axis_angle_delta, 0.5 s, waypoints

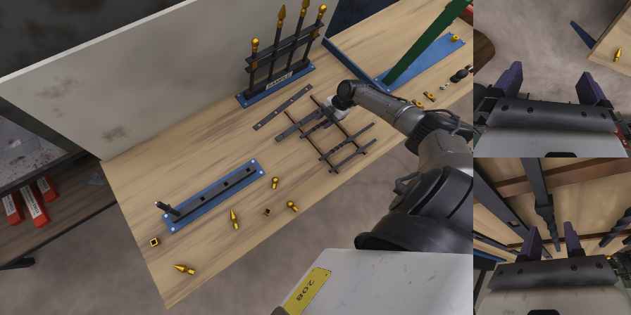R 283 -639 43, 6 27 -96, -98 20 0, 40. L 304 462 273, 0 0 -100, 0 -100 0, 94. Base. Head -45 69. Camera 200 -39 850, 26 -26 -93, -71 -71 0

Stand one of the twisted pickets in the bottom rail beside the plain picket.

right position: 0.1 0.0 -2.2; rotation: -0.47 -0.75 0.47 0.2; gripper: 0.0
left position: 0.0 -0.1 0.0; rotation: -0.98 -0.13 -0.14 0.1
base: 0.0 0.0 0.0
head: 0.2 0.0
